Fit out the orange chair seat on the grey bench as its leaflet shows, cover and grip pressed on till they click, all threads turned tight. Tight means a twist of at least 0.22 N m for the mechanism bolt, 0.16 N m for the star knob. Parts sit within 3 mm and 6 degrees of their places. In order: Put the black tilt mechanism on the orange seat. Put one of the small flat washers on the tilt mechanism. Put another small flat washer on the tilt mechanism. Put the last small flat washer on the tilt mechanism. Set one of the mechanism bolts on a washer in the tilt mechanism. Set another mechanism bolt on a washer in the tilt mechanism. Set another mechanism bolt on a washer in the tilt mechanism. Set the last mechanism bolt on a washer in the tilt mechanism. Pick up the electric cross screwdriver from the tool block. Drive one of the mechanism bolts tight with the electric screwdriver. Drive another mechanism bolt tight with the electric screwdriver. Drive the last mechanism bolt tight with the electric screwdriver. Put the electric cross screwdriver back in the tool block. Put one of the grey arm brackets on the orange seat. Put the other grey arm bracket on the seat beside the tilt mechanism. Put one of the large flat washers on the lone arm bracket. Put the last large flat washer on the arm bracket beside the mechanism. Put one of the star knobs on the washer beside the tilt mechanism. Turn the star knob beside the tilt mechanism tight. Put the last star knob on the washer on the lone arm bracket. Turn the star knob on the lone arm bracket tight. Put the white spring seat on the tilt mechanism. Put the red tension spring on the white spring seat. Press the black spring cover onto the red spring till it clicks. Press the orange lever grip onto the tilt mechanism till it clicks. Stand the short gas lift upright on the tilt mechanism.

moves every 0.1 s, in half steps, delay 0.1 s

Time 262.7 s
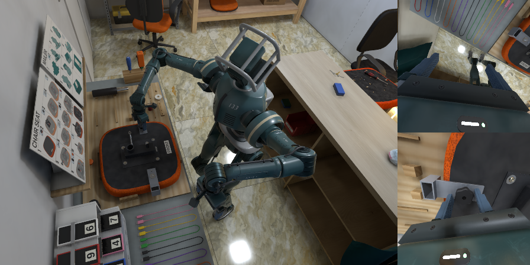C552 R438796490500600501564500423049e463722558 L525727345499600500448500585110e599676362

hold
R500500502500500500460
R500500502500500500460
R500500500500500500460
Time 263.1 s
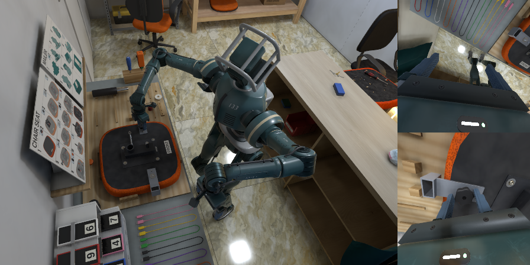C552 R438796490500600501566500425042e463722558 L525727345499600500448500585110e599676362

R500500500500500500463
hold
hold
R498500502502504500500
R498500502502538500500e498496498
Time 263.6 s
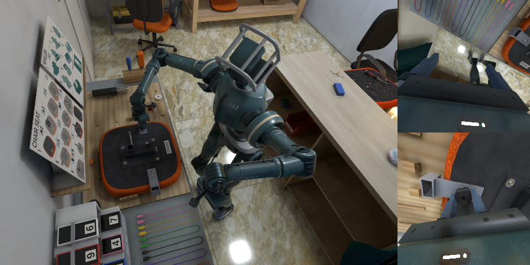C552 R439796490501600500566500425033e463722558 L525727345499600500448500585110e599676362

R498500502502582500500
R498500502502606500500
R498500502502614500500e498498498
R498500502502614500500
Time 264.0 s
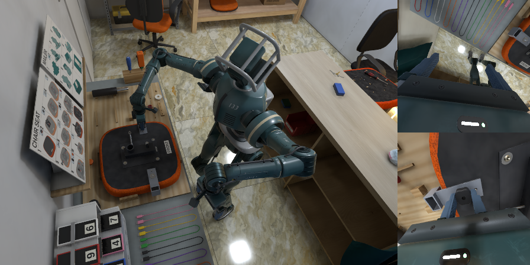C552 R439796490500600500512500401033e463723558 L525727345499600500448500585110e599676362

R498500502502614500500
R498500502500614500500
R498500502500612500500e498496498
R498500502500614498500
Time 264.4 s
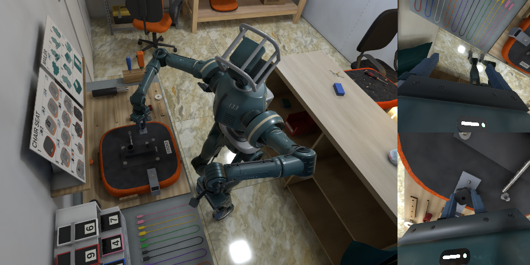C552 R439796490500600500434500425033e463723558 L525727345499600500448500585110e599676362

R498500502500614498500
R498500502500612498500
R498500502500614498500
R498500502500612498500
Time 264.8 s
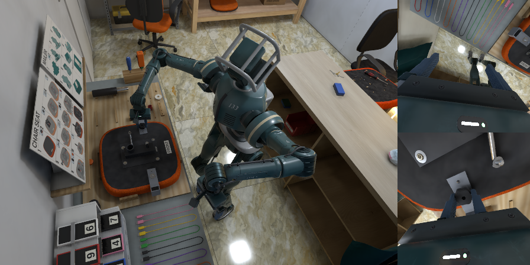C552 R439796490500600501400500498033e463723558 L525727345499600500448500585110e599676362

R498500502500614498500e500500500
R498498502500614500500
R498498502498614500500
R498498502498614500500e500498500
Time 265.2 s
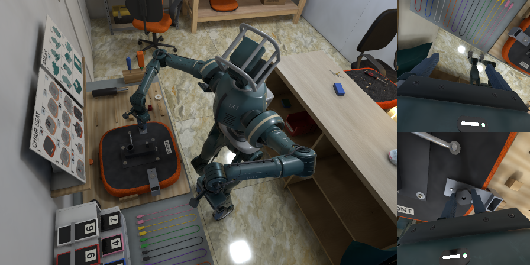C552 R439796490500600501432499573033e463724558 L525727345499600500448500585110e599676362

R498498502498614500500
R498498502498614500500
R498498502498612500500
R498498502498614500500e500498500
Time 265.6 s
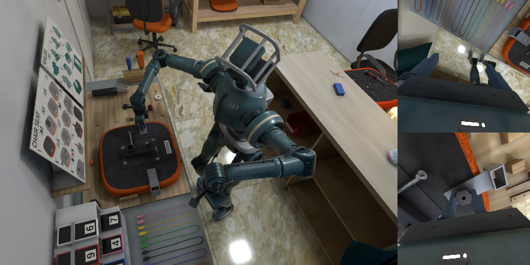C552 R439796490500600501508499600033e463724558 L525727345499600500448500585110e599676362

R498498502498614500500
R498498502500612502500
R498498502500612502500
R498498502500596502500
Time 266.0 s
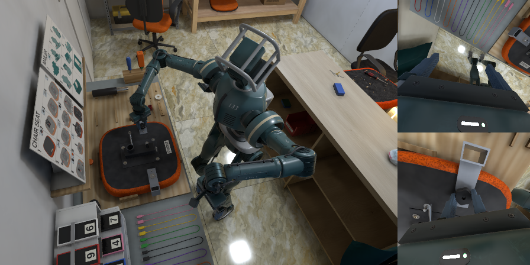C552 R439796490501600501580499560033e463725558 L525727345499600500448500585110e599676362

R498498502500574502500
R498498502500544502500e500496500
R498498502500516502500
hold
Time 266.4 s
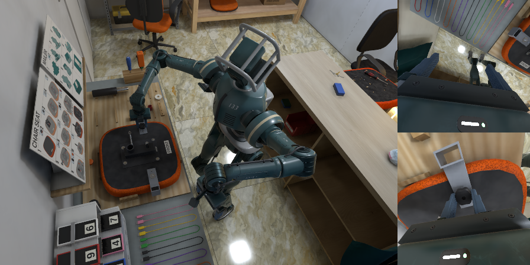C552 R439796490501600501598499519033e464725558 L525727345499600500448500585110e599676362

hold
R498498502500500502517
hold
hold
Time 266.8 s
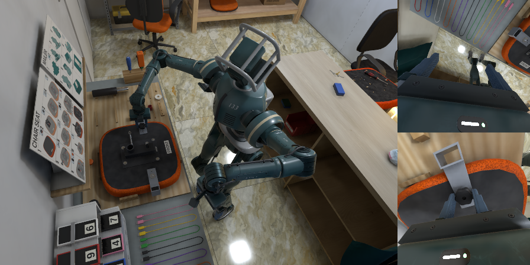C552 R438796490501600501598499519043e463725558 L525727345499600500448500585110e599676362

hold
R500500498500498500500
R500500500500464500500
R500500500500418500500
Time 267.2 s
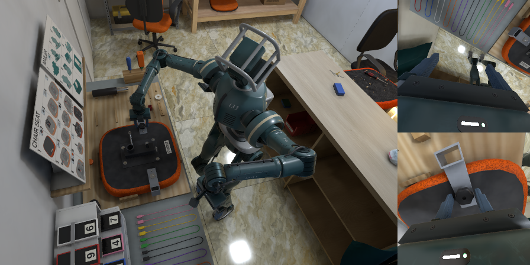C552 R438796490500600501597499523050e464725558 L525727345499600500448500585110e599676362

R500500500500394500500
R500500500500390500500e498494498
R500500500500388500500
R500500500500388500500
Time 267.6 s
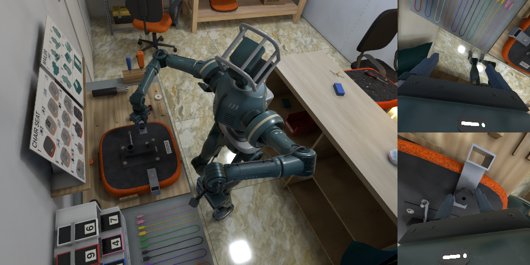C552 R438796490500600501554499584050e464725558 L525727345499600500448500585110e599676362

R500500500500388500500
R500500500500390500500e498496498
R500500500500390500500
R500500500500392500500
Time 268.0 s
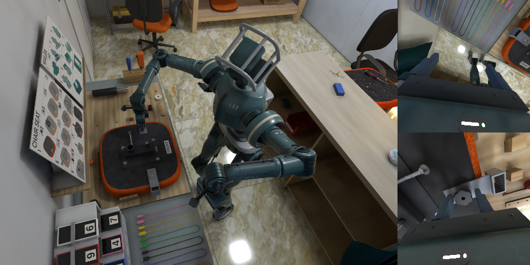C552 R438796490500600501474499596050e463724558 L525727345499600500448500585110e599676362

R500500500500426500500
R500500500500470500500
hold
hold
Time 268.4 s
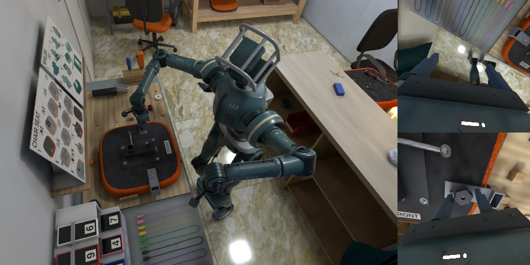C552 R438796490500600501435500576050e463724558 L525727345499600500448500585110e599676362

R500500500500500500460
R500500500500500500460
R500500500500500500460
R500500500500500500461
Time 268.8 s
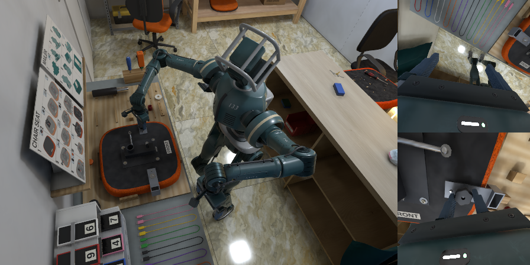C552 R439796490500600501435500576035e463724558 L525727345499600500448500585110e599676362

hold
hold
R500500502500504500500
R500500502500538500500e498492498
R500500502500582500500
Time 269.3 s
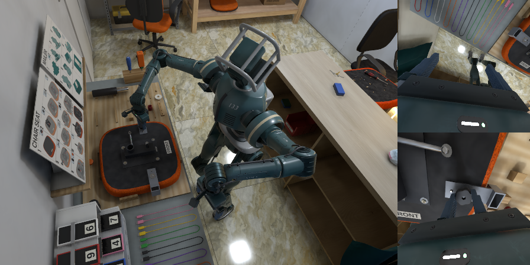C552 R439796490500600500435500576034e463724558 L525727345499600500448500585110e599676362

R500500502500606500500
R500500502500612500500
R500500502500612500500
R500500502500612500500e500500500
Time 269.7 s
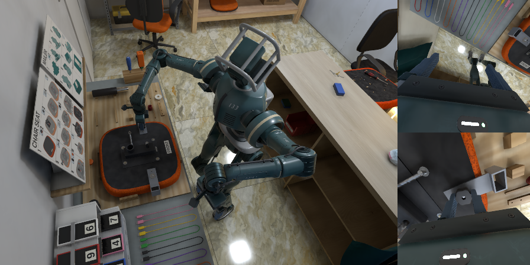C552 R439796490500600500500500600034e463724558 L525727345499600500448500585110e599676362

R500500502500610500500
R500500502500608500500
R500500500500572500500
R498500500500530500500
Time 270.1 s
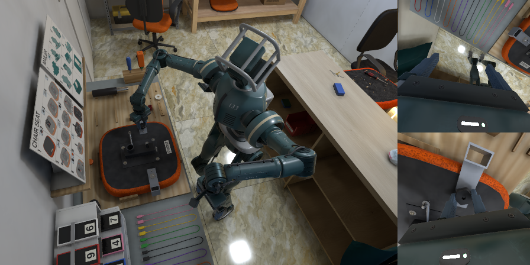C552 R439796490500600501573500568034e464725558 L525727345499600500448500585110e599676362

hold
R498500500500504500500
hold
R498500500500504500500
R498500500500520500500
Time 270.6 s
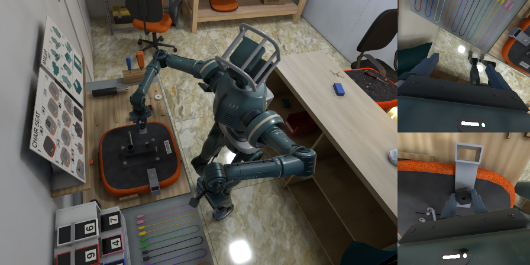C552 R439796490500600501581500558034e464725558 L525727345499600500448500585110e599676362

R498500500500538500500e498496498
R498500500500534500500
hold
hold
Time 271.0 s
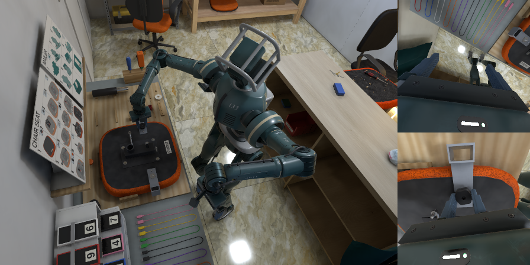C552 R439796490500600501590500544034e464725558 L525727345499600500448500585110e599676362

R498500500500504500516
hold
hold
hold
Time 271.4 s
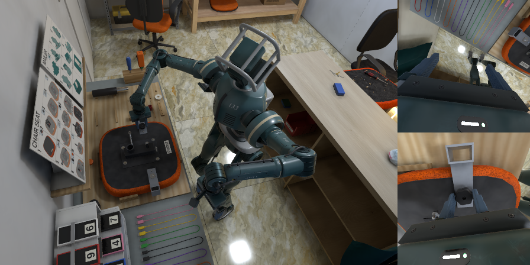C552 R438796490500600501591500542043e464725558 L525727345499600500448500585110e599676362

R502498500500502500500
R502482500
R500464502500500500506
R498454520
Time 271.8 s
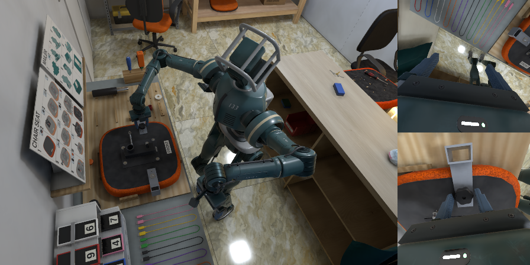C552 R438794490500600501591500541050e464724558 L525727345499600500448500585110e599676362

R498454549
R497474581500498500500
R494502605500496500500
R493518617500496500500
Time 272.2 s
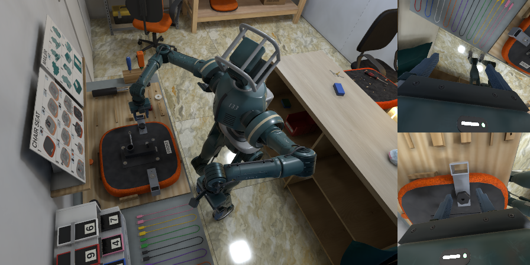C552 R438786500500600501591500541056e469722567 L525727345499600500448500585110e599676362

R495522618500496500500
R495524620500496498500
R492522621500496500500
R493522617502496500500
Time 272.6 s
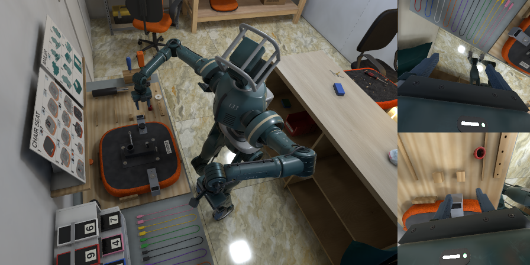C552 R436790526500600500590499544056e483721583 L525727345499600500448500585110e599676362

R493524619502496500500
R493524617500496500500
R495524618e544496526
R493522617500496500500e537500520
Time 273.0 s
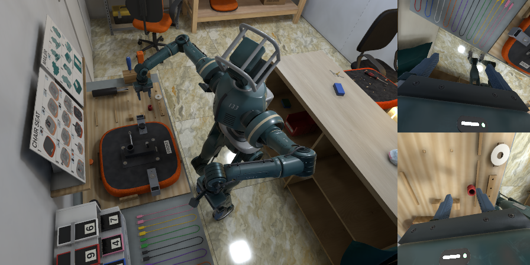C552 R435795552500600501588499547056e495719591 L525727345499600500448500585110e599676362

R493522619e528500514
R493522619502496500500e520496511
R495524620502496500500e511498506
R494522611500496500500e502500502
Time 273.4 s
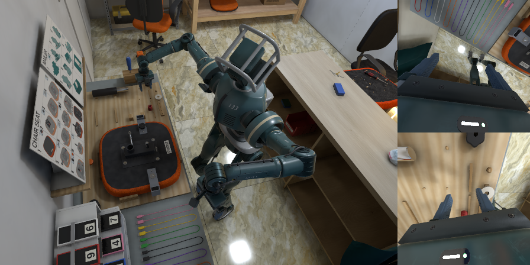C552 R434800578500600501587499549056e501718594 L525726345499600500448500585110e599676362

R494520605500496500500e494502499
R495516581e490504498
R496512556502498500500e489504496
R498506530e493502496
